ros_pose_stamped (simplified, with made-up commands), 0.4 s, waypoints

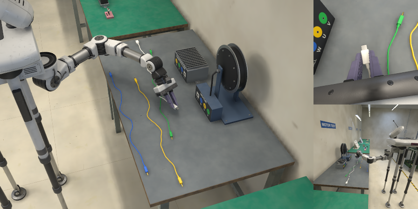R 792 -264 62, 21 -60 -77, -94 -34 1, 16. Base. Camera 249 -1373 1222, 27 67 -69, 92 -38 -1
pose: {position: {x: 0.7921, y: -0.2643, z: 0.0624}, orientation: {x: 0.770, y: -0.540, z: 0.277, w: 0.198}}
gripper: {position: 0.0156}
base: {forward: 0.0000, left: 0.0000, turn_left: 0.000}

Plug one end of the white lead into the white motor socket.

pose: {position: {x: 0.8245, y: -0.2384, z: 0.0909}, orientation: {x: 0.844, y: -0.412, z: 0.309, w: 0.153}}
gripper: {position: 0.0000}
